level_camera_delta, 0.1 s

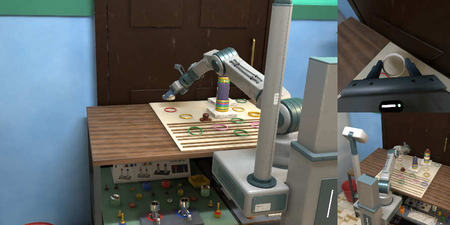R 17 529 1916, -59 70 40, 56 -1 83, 65. Base. Camera 599, 1 31 95, 100 -3 0

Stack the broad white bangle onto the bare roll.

R539461485500488500493 B500500500
